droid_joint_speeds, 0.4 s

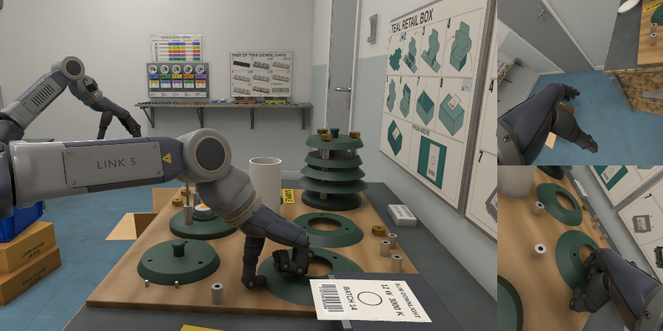R joints 106 44 -102 98 26 -53 18, 411 -449 8, -3 -10 -99, 96 -29 0, 23, tips 16 21 106, 17 72 107, 7 44 67, -10 42 60, -22 41 54. L joints 17 9 1 118 11 -92 -14, 435 273 119, 0 0 -100, -100 0 0, 96, tips 15 12 123, 21 -106 124, 4 -106 125, -13 -107 122, -28 -104 102. Torso joints 587. Base. Camera 67 -813 321, 60 76 -25, 79 -62 0

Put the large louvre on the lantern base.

[-0.01, 0.03, 0.04, 0.05, 0.03, -0.06, 0.00, 0.81, 0.000, 0.000, 0.000, 0.000, 0.000, 0.000, 0.000, -0.002, 0.001, 0.000, 0.000, 0.000, 0.000, 0.000, 0.000, 0.00, 0.00, 0.00, 0.00, 0.00, 0.00, 0.00, 0.00, 0.000, 0.000, 0.000, 0.000, 0.000, 0.000, 0.000, 0.000, 0.000, 0.000, 0.000, 0.000, 0.000, 0.000, 0.000, 0.000, 0.000, 0.000, 0.000]
